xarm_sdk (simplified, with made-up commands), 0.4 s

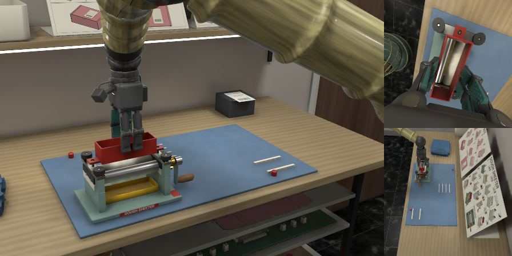R 524 -703 166, 0 0 -100, 23 -97 0, 47. Base. Camera 653 220 562, -28 -89 -37, -96 29 3
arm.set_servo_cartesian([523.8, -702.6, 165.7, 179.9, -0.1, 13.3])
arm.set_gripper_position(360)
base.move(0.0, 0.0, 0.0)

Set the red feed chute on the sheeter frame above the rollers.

arm.set_servo_cartesian([524.0, -701.7, 156.7, 179.9, -0.1, 13.3])
arm.set_gripper_position(324)
